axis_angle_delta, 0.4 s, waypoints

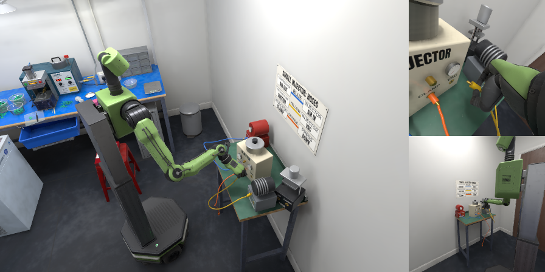R 465 -500 915, 20 -2 -98, 20 -98 7, 2, tips 19 33 106, 19 56 107, 6 45 63, -10 43 56. Base. Camera -265 -1254 2131, 42 63 -65, 79 -60 -7

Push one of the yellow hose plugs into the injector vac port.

position: 1.2 -0.2 -7.7; rotation: 0.98 0.08 0.18 4.8; gripper: 0.0; thumb: 0.2 2.2 -1.2; index: 0.5 -2.2 -1.8; middle: 0.0 0.0 0.0; ring: 0.0 -0.1 0.0
base: 0.0 0.0 0.0
